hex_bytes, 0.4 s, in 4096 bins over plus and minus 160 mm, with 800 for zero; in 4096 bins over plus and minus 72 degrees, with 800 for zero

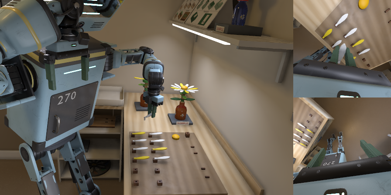R -211 213 640, 0 100 0, -52 0 -85, 110. L 67 540 1131, -1 100 1, 68 1 -73, 19. Base. Camera 733, 3 36 93, 100 -7 0

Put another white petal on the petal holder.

800800800800800800000BB44546568077FA655EA3800800800
